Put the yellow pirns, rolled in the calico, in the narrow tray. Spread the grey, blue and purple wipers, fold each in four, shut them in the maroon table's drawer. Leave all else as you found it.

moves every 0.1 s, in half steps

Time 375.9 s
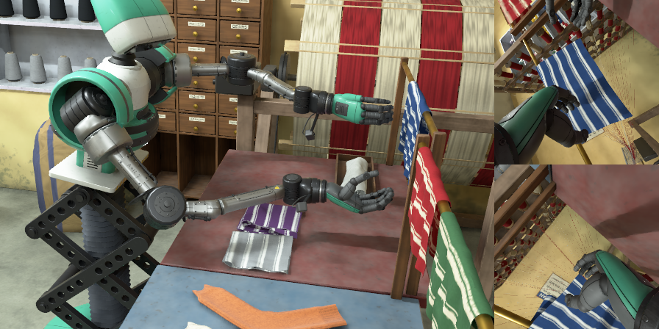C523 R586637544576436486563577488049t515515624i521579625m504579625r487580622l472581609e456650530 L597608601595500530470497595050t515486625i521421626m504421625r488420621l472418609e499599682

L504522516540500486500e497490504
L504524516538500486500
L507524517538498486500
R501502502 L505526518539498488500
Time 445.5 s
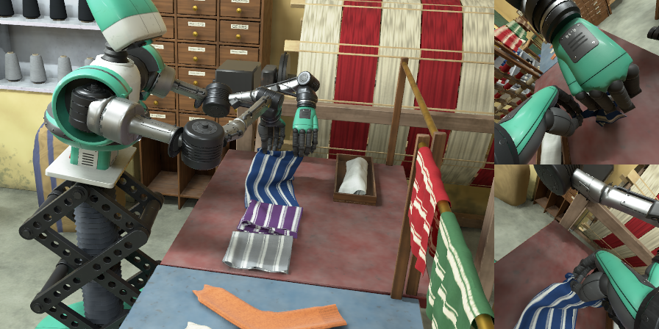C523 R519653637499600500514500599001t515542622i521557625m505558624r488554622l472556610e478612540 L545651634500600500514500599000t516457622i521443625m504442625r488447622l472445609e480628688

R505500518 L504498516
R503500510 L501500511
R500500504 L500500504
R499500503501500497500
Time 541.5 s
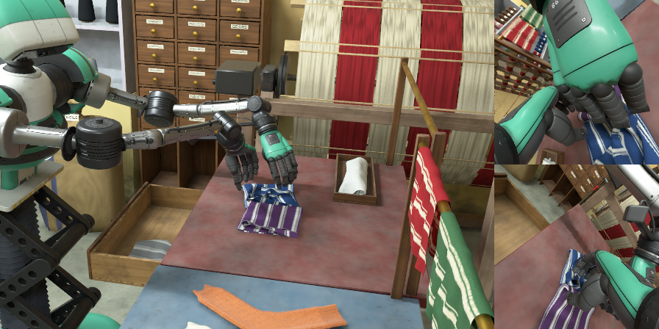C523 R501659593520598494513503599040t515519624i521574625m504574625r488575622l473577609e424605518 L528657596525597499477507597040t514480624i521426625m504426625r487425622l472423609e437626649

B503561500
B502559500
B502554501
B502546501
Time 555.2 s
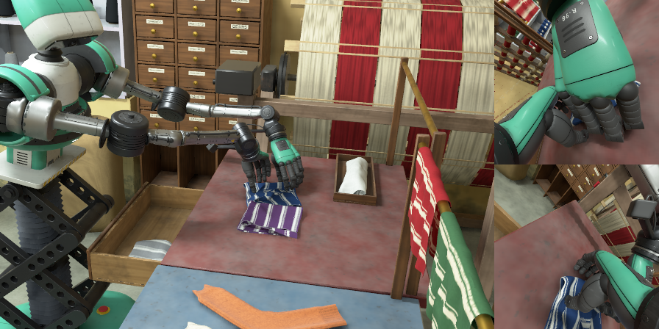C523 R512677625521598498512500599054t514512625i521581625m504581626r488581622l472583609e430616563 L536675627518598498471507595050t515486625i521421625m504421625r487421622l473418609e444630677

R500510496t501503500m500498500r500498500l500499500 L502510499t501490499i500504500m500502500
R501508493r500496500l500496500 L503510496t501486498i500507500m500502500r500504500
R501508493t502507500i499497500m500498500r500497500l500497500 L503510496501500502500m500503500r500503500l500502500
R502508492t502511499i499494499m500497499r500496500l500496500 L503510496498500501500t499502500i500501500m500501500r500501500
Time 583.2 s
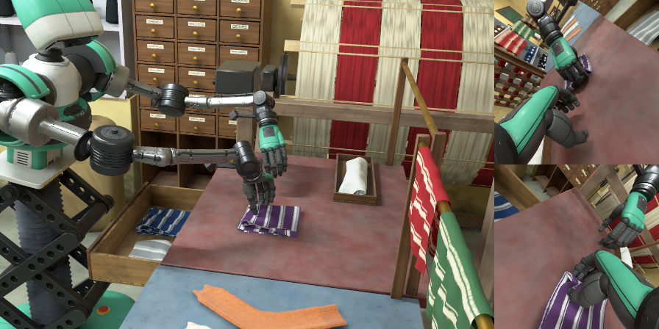C523 R512677587516599497519500598022t515527624i521565626m504564625r487564621l472566610e427616534 L524664625519598495498506600050t515485624i521420625m504420625r487420622l472418609e443629686

R500510491t500504500i500496500
R500510491t500505500i500494500m500495500r500495500l500496500
R500510491
R498510492t500504500i500493499m500494499r500495500l500495500
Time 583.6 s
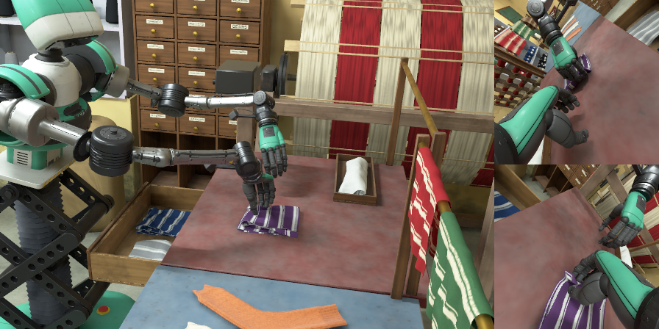C523 R512677585516599497519500598015t515531624i521562626m504560626r487559622l472561610e426616533 L524664625519598495498506600050t515485624i521420625m504420625r487420622l472418609e443629686

R498510492t500505500i500492499m500494499r500495500l500494500
Rt500505500i500492499m500494500r500495500l500494500
Rt500505500i500493500m500495500r500495500l500494500
Rt500501500i500493499m500495500r500495500l500494500
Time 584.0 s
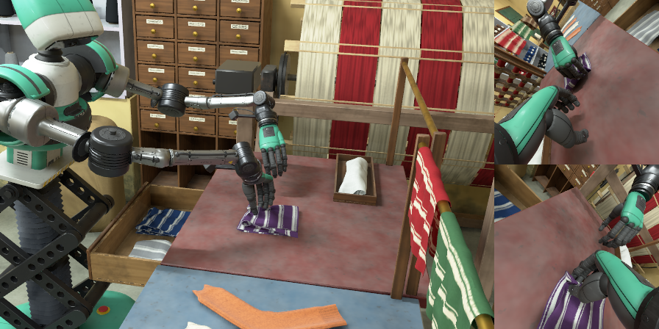C523 R512677585516599497519500598007t515533625i521556627m504555626r487553622l472554610e426616533 L524664625519598495498506600050t515485624i521420625m504420625r487420622l472418609e443629686

Ri500492498m500493499r500495500l500494499
Ri500492498r500495500
Ri499497499
Rt501510498i499494498m501497498
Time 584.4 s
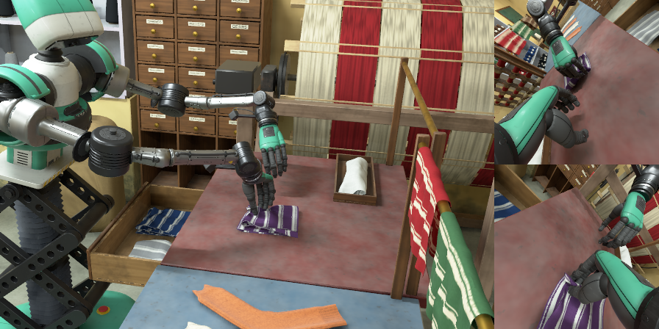C523 R512677585516599497519500598005t514531625i521551626m503552626r487548622l472549609e426616533 L524664625519598495498506600050t515485624i521420625m504420625r487420622l472418609e443629686

Rt502516496i499492497m501496498
Rt503521494i499491496m501495497
hold
Rm500494497
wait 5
R500508496
R499506498
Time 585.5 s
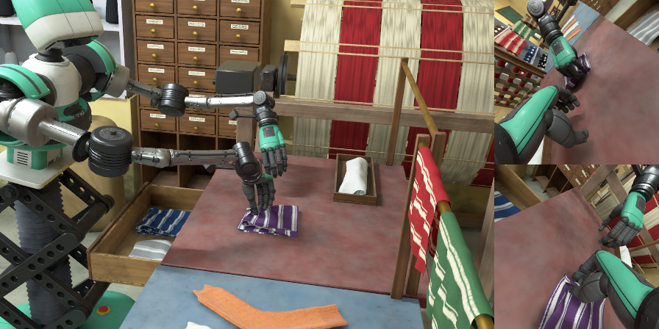C523 R512677585516599497519500598003t513533625i521550625m503552626r487547622l472549609e426616533 L524664625519598495498506600050t515485624i521420625m504420625r487420622l472418609e443629686

R499502498
R497496499
R493492504 L501500497
R488488511 L503500494
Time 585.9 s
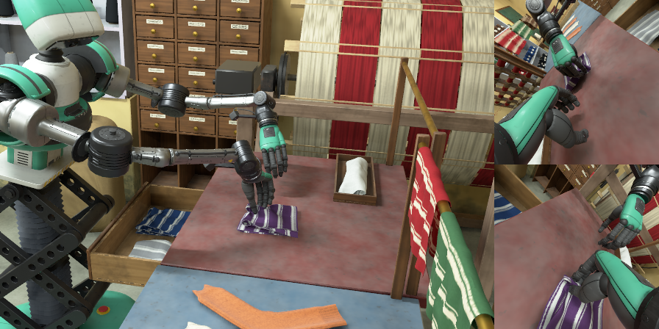C523 R511676586515599497519500598001t513533625i521549625m503551625r487548622l472549609e426615532 L525664625519598495498506600050t515485624i521420625m504420625r487420622l472418609e443629685

R482492521e497488486 L505500488500502500500
R476496527 L508500485
R470500529 L508500480500504500500
R470500529 L508498477
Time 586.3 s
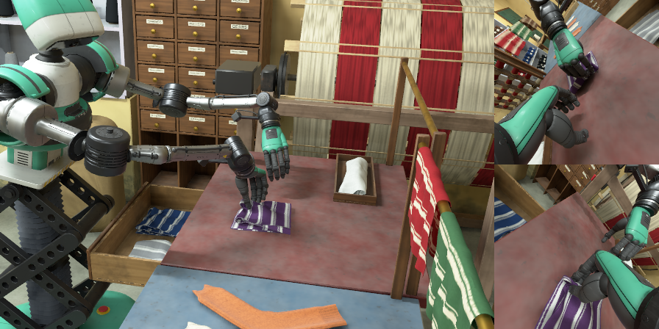C523 R506675591515599497519500598001t513533625i521549625m503551625r487548622l472549609e425614529 L526664621519598494500506600050t515485624i521420625m504420625r487420622l472418609e444627682

R470500529 L506498474
R472500528 L506500474500502500500
R472500528 L502500474
R473502530 L499500473
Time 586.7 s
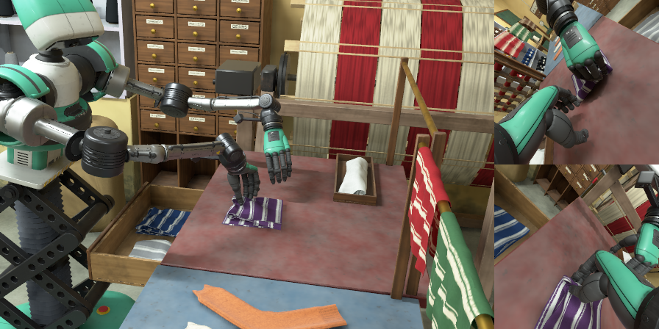C523 R500675597515599497519500598001t513533625i521549625m503551625r487548622l472549609e424613526 L527664616518598494501506600050t515485624i521420625m504420625r487420622l472418609e446626677

R474502528 L496502475
R476500524 L493502474
R483500516 L491502475
R490500510 L491502475
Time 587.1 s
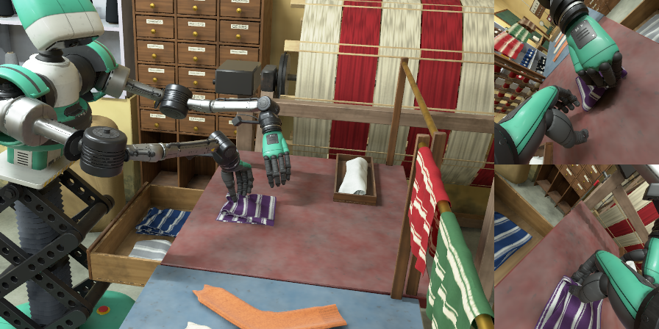C523 R496676601515599497519500598001t513533625i521549625m503551625r487548622l472549609e424613526 L526664611519598494501506600050t515485624i521420625m504420625r487420622l472418609e446626675

L491502475499500498500
L489502474
L489500474
R498500501 L491500475
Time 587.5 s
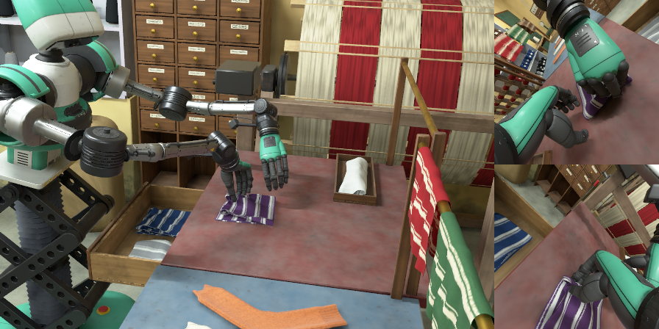C523 R496675601515599497519500598001t513533625i521549625m503551625r487548622l472549609e424613525 L524665606519598494501506600050t515485624i521420625m504420625r487420622l472418609e446628673

L492502477
L494502480e502496495
L495500487
L498498492
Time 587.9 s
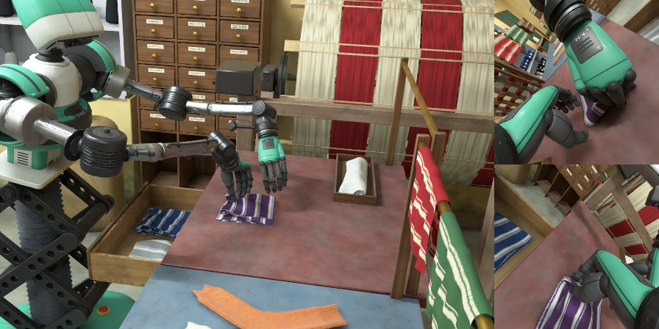C523 R496675601515599497519500598001t513533625i521549625m503551625r487548622l472549609e424613526 L523665602519598494501506600050t515485624i521420625m504420625r487420622l472418609e446627672

hold
hold
hold
L497504499499508503500t500501500m500499500r500499500l500499500
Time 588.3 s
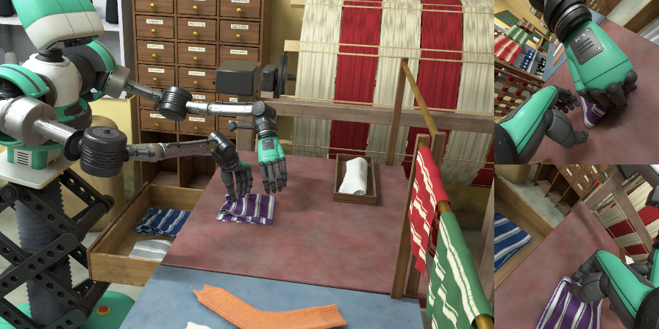C523 R496676601515599497519500598001t513533625i521549625m503551625r487548622l472549609e424613526 L523665602519598494501506600050t515485624i521420625m504420625r487420622l472418609e446627672

L495510498500516504500
L496518497
L497522499
L500524500
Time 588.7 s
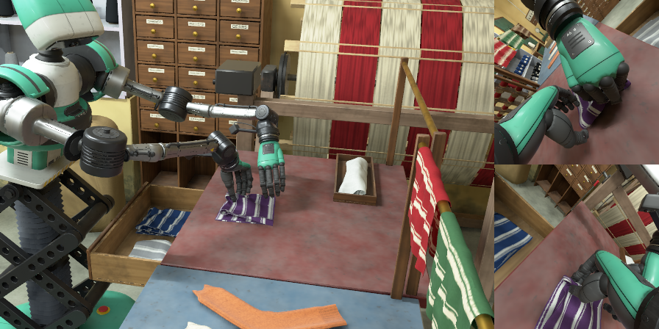C523 R496676601515599497519500598001t513533625i521549625m503551625r487548622l472549609e424613526 L522669601517598493508506600051t515486624i521420625m504419625r487419622l472417609e446627669

L500524500
L500522500
L497516499
L500508500
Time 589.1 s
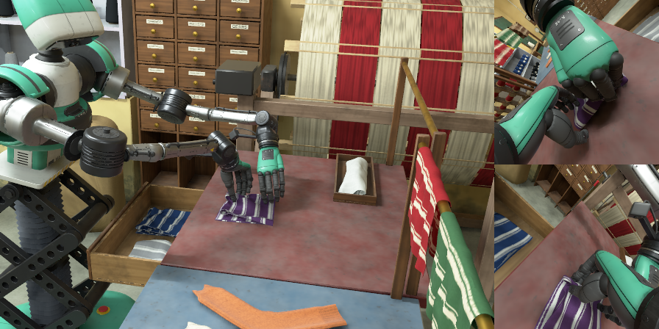C523 R496676601515599497519500598001t513533625i521549625m503551625r487548622l472549609e424613526 L522673601517598493508506600051t515486624i521420625m504419625r487419622l472417609e446628668

hold
hold
hold
L498506501
L498510501
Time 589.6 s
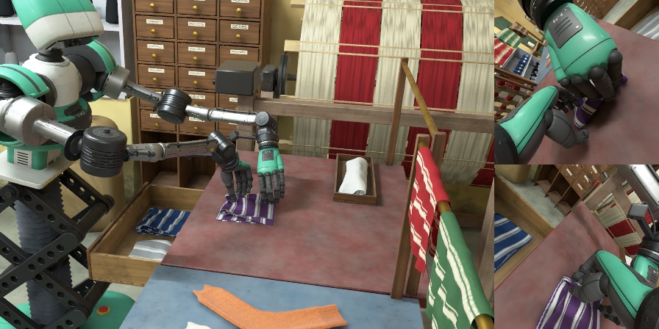C523 R496676601515599497519500598001t513533625i521549625m503551625r487548622l472549609e424613526 L522674601517598493508506600051t515486624i521420625m504419625r487419622l472417609e446629668

L500512500
L500510500
L500510500
L498510501t500498500i499501500m500502500r500502500l500502500
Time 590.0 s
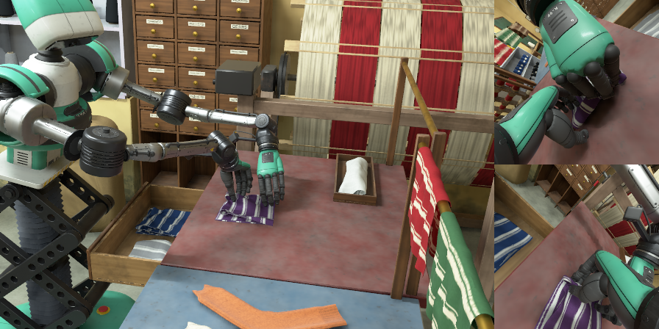C523 R496675601515599497519500598001t513533625i521549625m503551625r487548622l472549609e424613526 L522675601517598492508506599051t515486624i521421625m504420625r487419622l472417609e446629667

L499510498t500496500i499502500m500501500r500506500l500506500
L500510496500502500500t500492500i500504500m500502500
Lt501487499i500506500m500502500l500504500
L500510496498500501500t501489499r500502500l500503500
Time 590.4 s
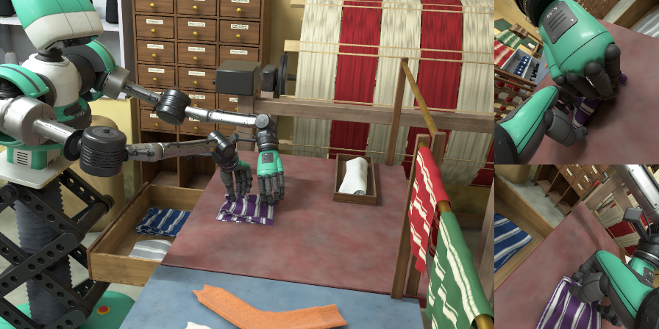C523 R496675602515599497519500598001t513533625i521549625m503551625r487548622l472549609e424613526 L522675600517598491509507599040t515478624i521424625m504422625r487425622l472423609e446629667

L500510496t501488498i500507499m500504499r500503500l500503500
L500510496t501491498i500508499m500505499r500504500l500504500
L501508497500500500500t500492499m500505500r500504500l500504500
L501508497498500501500i500507499m500504500r500504500l500504500
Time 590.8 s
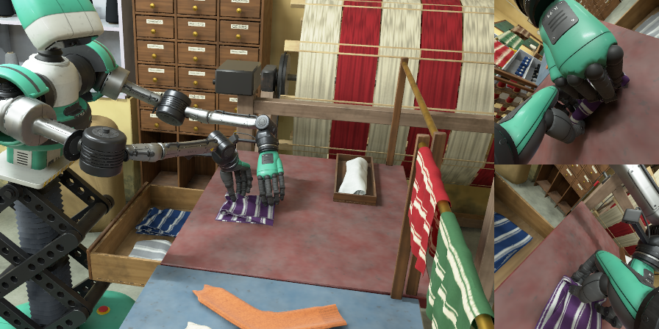C523 R496675601515599497519500598001t513533625i521549625m503551625r487548622l472549609e424613526 L522676599517598490509509599024t516468622i521430624m504427624r487429622l472427609e445629666

L501508497t500496499m500503500r500503500l500503500
L499508498498500501500t500496500i500506500m500504500r500504500l501504500
L499508498t500496499i500506500
L499508498497500499500m500503500r500503500l500503500
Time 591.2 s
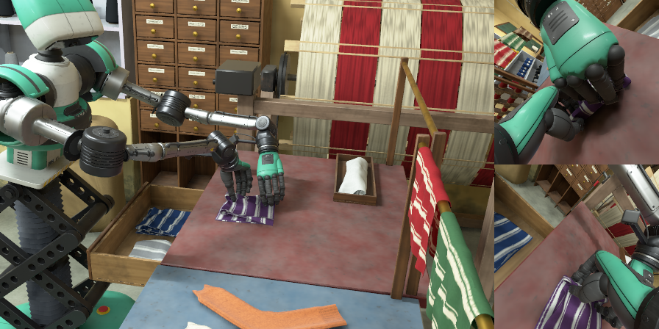C523 R496675601515599497519500598001t513533625i521549625m503551625r487548622l472549609e424613526 L522676598516598488509511599016t516463621i521434624m504431624r487434622l473432610e445630666

L501508497t500496499i500506499m500503499r500503500l500503500
L502508499498500501500m500503500r500503500l500503500
L501508497496500502500
L499508498494498501500i500504499m500502500r500502500l500502500
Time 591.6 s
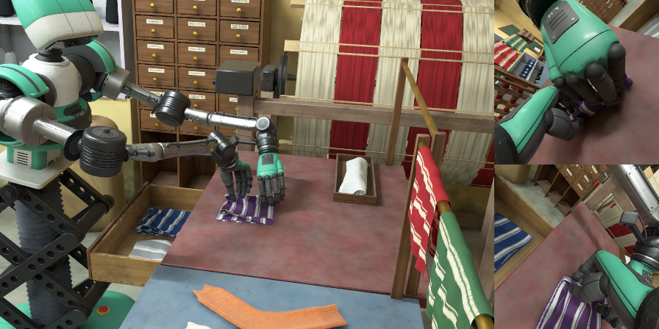C523 R496675601515599497519500598001t513533625i521549625m503551625r487548622l472549609e424613526 L522676597516597484509514599012t516462621i521437624m504434624r487437622l473435610e445630665

L499508498494498501500t500496500i500504500m500502500
L499508498494500501500t500496499i500504500r500502500l500502500
L500508496494500501500t500496499m500502500
L500508496494500501500t500495499i500505499m500502500r500502500l500502500
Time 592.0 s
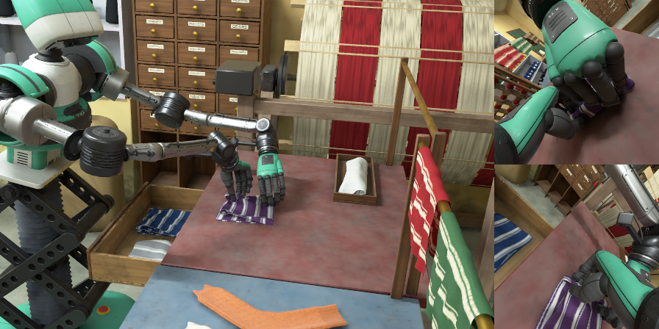C523 R496675602515599497519500598001t513533625i521549625m503551625r487548622l472549609e424613526 L522676596516597480508519598008t517461622i521440624m504436624r487439622l473437609e445631666

L499508498496500500500r500502500
Lt500495499m500502500l500502500
Lt500495499i500504500r500502500l500502500
Li500505499
Lt500494498m500502499r500502500
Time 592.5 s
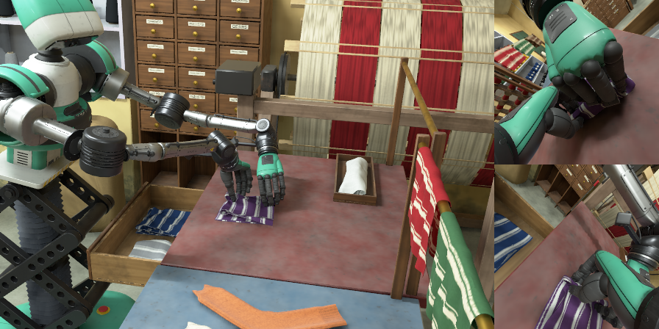C523 R496675602515599497519500598001t513533625i521549625m503551625r487548622l472549609e424613526 L521676596516596478508521597006t516460622i521441624m504439624r487442622l472440609e444632666

Li500505499m500503500r500502500l500502500
hold
Lm500502500
Lt500493498i500506498m500502499r500501500
L500508500l500501500
Lm500502499r500501500
Lt500492498
hold
Lr500501499
Lm500503499
Lr500502500
Ll500501500
Lt500492497i500506498
hold
L500504500
R500498500 L500500500
